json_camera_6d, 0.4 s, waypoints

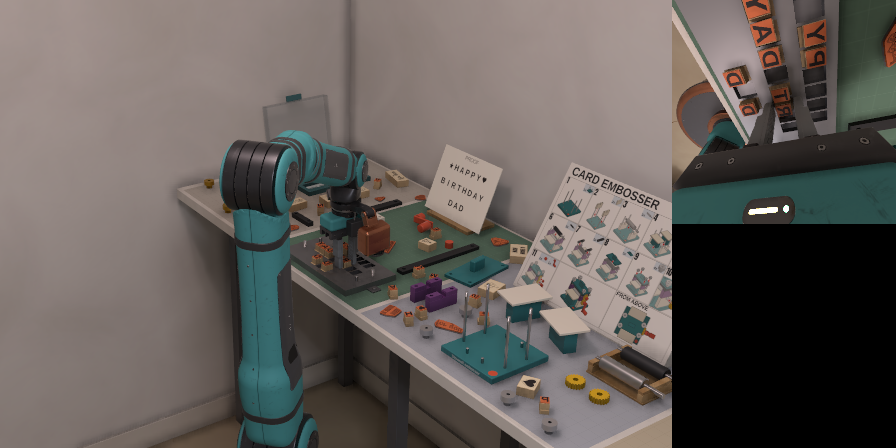R 22 83 2419, 0 91 41, 82 -23 52, 27. Camera 1904, 0 -91 -41
{"arm": {"position": [0.022, 0.083, 2.419], "rotation": [-0.570, -0.336, 0.750, 0.822, -0.232, 0.520], "gripper": 0.027}}

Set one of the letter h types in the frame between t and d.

{"arm": {"position": [0.020, 0.050, 2.411], "rotation": [-0.584, -0.332, 0.741, 0.812, -0.238, 0.533], "gripper": 0.027}}
